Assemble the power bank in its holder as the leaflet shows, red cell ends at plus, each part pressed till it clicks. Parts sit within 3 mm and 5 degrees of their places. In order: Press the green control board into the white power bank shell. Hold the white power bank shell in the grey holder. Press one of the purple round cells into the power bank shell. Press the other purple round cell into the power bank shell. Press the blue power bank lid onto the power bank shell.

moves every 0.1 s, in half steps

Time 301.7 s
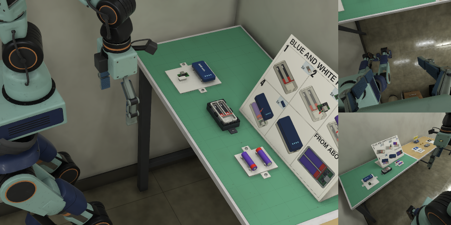C542 R481727502500600500550500413138e406630541

hold
B501498500
B503491500
B506483500
B509476500
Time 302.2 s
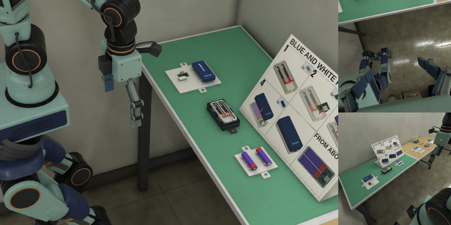C542 R485727499500600500550499413138e409630538

B511471500
B511470500
B510472500
B509475500
B507482500
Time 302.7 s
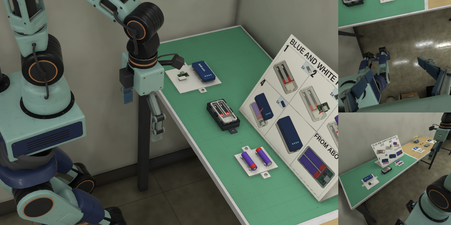C542 R497727489500600500550500413138e422630528

B503490500
hold
hold
hold
hold
hold
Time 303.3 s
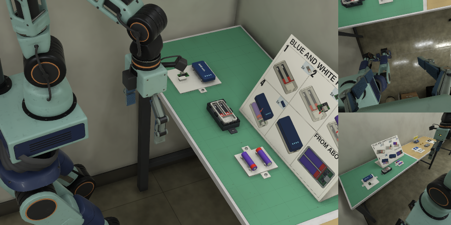C542 R498727488500600500550500413138e424630526

R500502506500502500460
R502502507500502500460
R501502502500500500460
R500500500500500500460
R500500500500500500460
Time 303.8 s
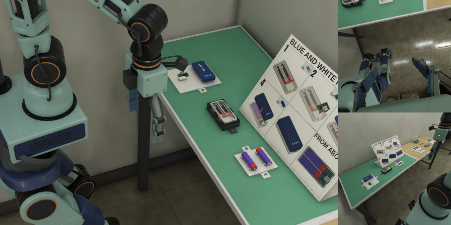C542 R498728489500600500549500413112e424630526

R500500500500500500460
R500500500500500500460
R500500500500500500460
R500500500500500500461
hold
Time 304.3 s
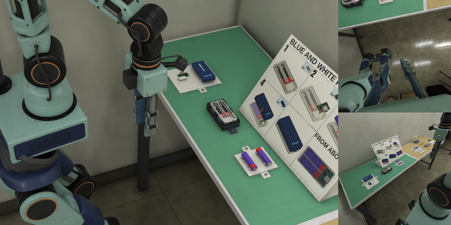C542 R498728489500600500549500413040e424630526

hold
R519510524
R539522548
R557534573498504499500
R566542588496510499500
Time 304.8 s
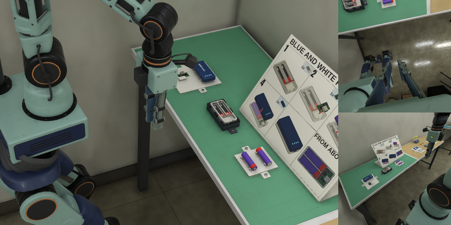C542 R506732498500600499548499412022e430629528

R565544598497520497500
R562546603495530495500
R553546605493536494500
R546546609492540492500
R538548614492546490500
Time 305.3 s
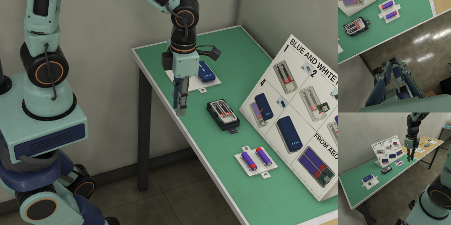C542 R522745526502600492521492403022e445630536

R529548611493550488500
R523548616491552485500
R516548620491554485500
R508548620492554483500
R502546616494554482500
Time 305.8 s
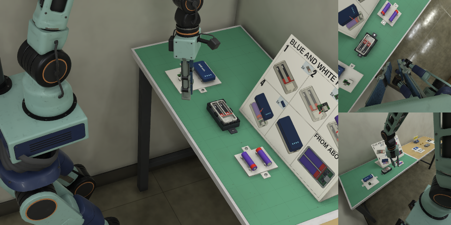C542 R528758558508598480472483406022e456635553

R500546616494554482500
R499546620495552480500e512542604
R498546617495548480500e501550606
R498546619497548479500e497558607
R498548617497546481500
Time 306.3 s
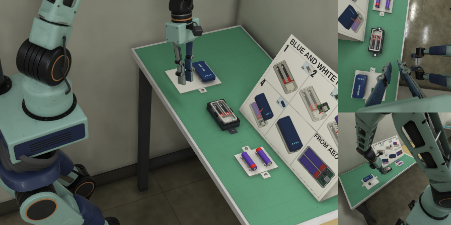C542 R528770590513594470429487431022e459648581

R498548617499540481500
R497548619498534483500
R499544614500530485500
R500538595501520488500
R500530572500512492500
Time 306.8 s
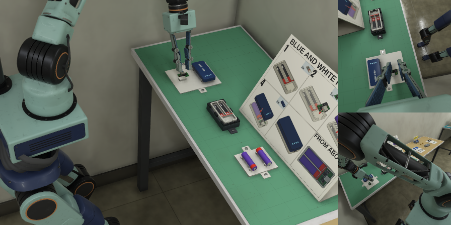C542 R528783621516591462410498456022e459669603

R498516539
R501506513
hold
hold
R504514501501500498500
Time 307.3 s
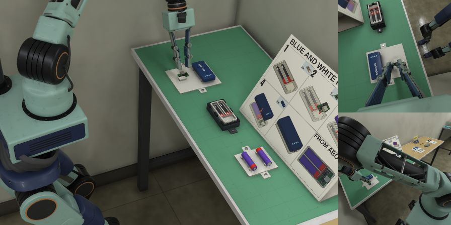C542 R528785626517591462409499458022e459673606

R508528502499500496500
R506532502
R502526501
R502516501
R502512501
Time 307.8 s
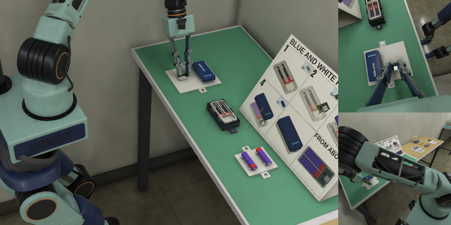C542 R529791626518590462409500458022e460677609

hold
hold
R498500499500500500478
hold
hold
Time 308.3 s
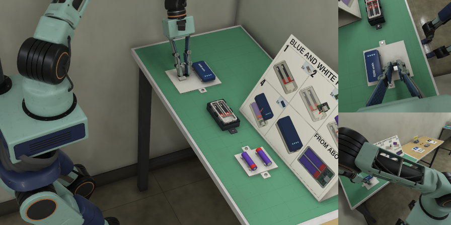C542 R529792626518591462409500458013e460678609

hold
hold
hold
hold
hold
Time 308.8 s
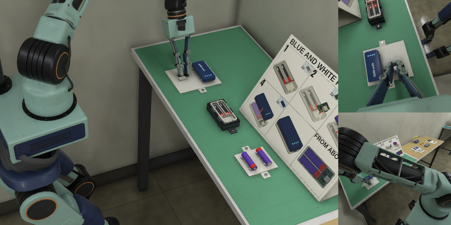C542 R529792626518591462409500458012e460678609

R502468499501492504500
R506438493501478511500
R519428476506452524500
R532438457507426535500
R541458445511412538500
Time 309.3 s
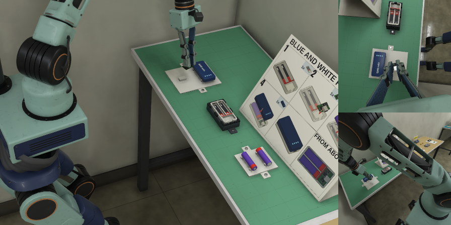C542 R532779621515594471430489429012e464664597

R541480445511408536500
R538494448513406530500
R536500450516404527500
R534500449519402524500
R531502452522402518500
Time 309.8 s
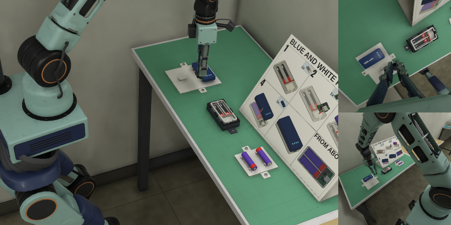C542 R544776605503600495524494403012e481655572

R531500454524404512500
R529500452525404509500
R530500450526404505500
R529502446529404501500
R529502444532406496500
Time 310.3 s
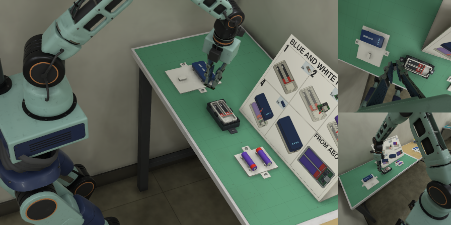C542 R551777591493598517591514460012e494656546

R533500438536404491500
R535500431535408486500
R538502425535412484500
R538502427529432485500
R533502438520456489500
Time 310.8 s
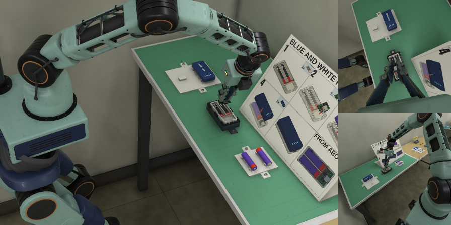C542 R561777573484592537594502535012e503667518

R518502463510476494500
hold
R502500501
hold
R501502498
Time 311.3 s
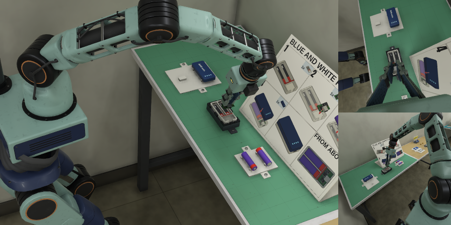C542 R562777569483591538591500541012e504670513

R504510491
R509516482
R509524480
R506526485499500498500
R504524493
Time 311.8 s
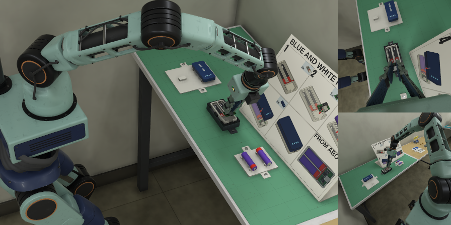C542 R564782566483591537591500541012e505673512

R501518498
R500510500
R500504500
hold
hold
R500504500
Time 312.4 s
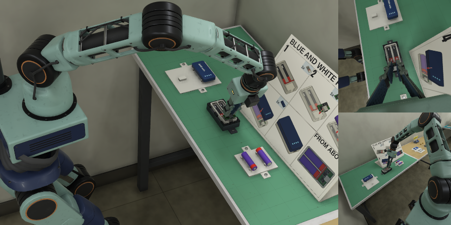C542 R564784566483591537591500541012e506674512

R499508498
R501512498
R500510500
hold
R500502500
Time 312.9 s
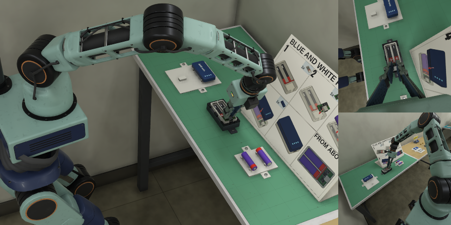C542 R564787565483591537591500541012e507675512

hold
hold
R500508500
R500516500
R500520500
R500520500
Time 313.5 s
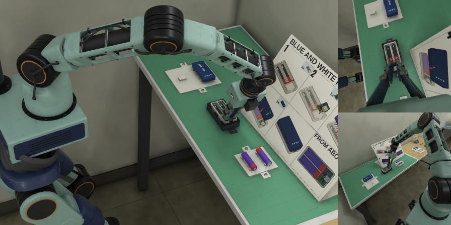C542 R564788565484591538591499542012e507677512

R498522499
R500518500
R500506500
R500496500
R500494500
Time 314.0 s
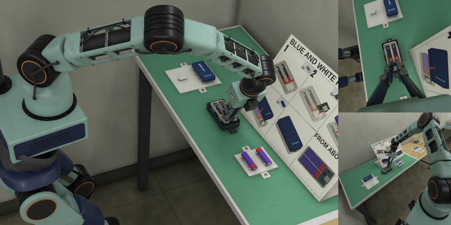C542 R564788565483591537591500541012e507676512

hold
hold
hold
R500502500
R500504500500500500510
R500504500500500500505
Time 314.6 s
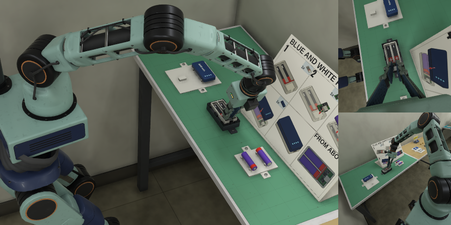C542 R564788565483591537591500541012e507676512

hold
hold
R500502500498500499500
R498504501488500497500
R497504503480500491500
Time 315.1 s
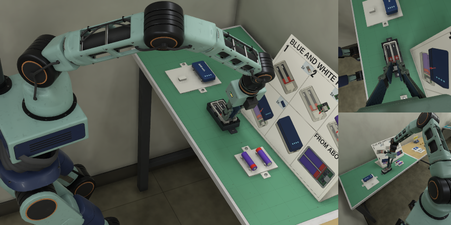C542 R564788566485594532591500541016e507675514

R497502505474500487500
R497500503472500488500
R499500504472500488500
R499500504474500489500
R499502502486500492500
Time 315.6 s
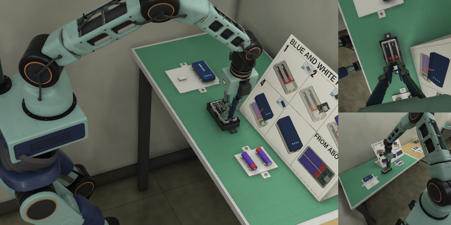C542 R563788567496600509591500541017e503665529

R499502502
hold
hold
R502476494499506502540
R505452483498516501540
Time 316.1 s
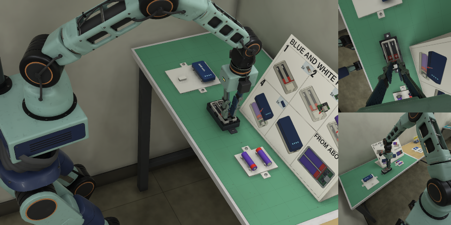C542 R564784566497600508592500538020e502664530

R516452455495544503540
R523472428495574505540
R528490418495590505540
R527502422495594505529
R525508428493592502500
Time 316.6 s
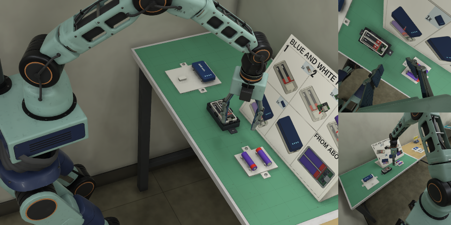C542 R569779549498600506597504474078e499660529

R525510428493592502500
R524510424493590502500
R526512418494586500500
R524512424496566499500
R521510437498540499500
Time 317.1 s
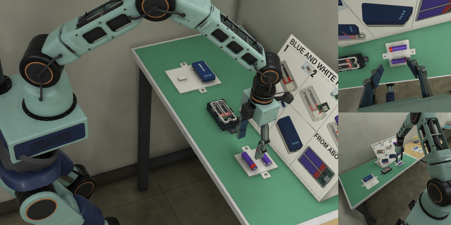C542 R576782526499600502547502412079e502664528

R512504462498518499500
hold
hold
hold
R501520502496500499500
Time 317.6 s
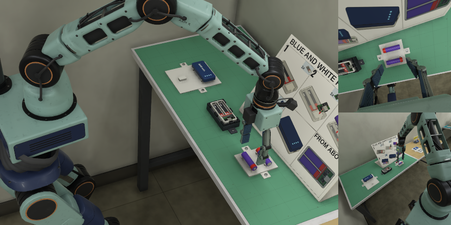C542 R577783523500600501543501409079e503665527

R501536504494502498500e511516505
R499540504
R500528500
R500518500
R500510500
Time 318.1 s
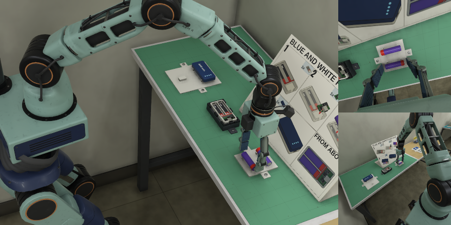C542 R577791524500600499542499409079e506669528

R500506500
hold
R500500500
R500498500500500500471
hold
R500500500
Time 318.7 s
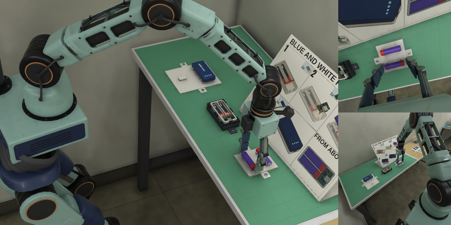C542 R577791524500600499542499409073e506669528

hold
hold
hold
hold
hold
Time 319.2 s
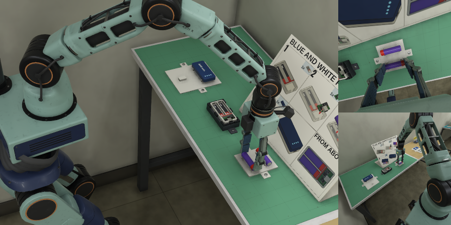C542 R577791524500600499542499409063e506669528

R499476502
R497452510
R487440542
R476448574
R472468598
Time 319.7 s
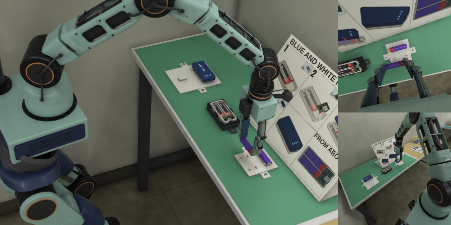C542 R575781530501600499542499409063e500662532

R470490606
R467502609
R468502607
R467504609
R469504603
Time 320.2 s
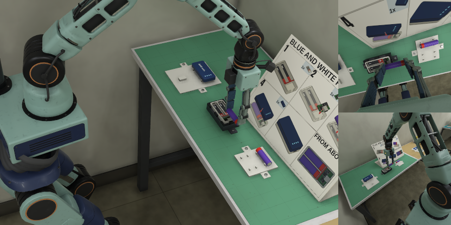C542 R567779559501600499542499409063e496658546

R475502587502500501500
R481502563
R489502532
hold
R500500500
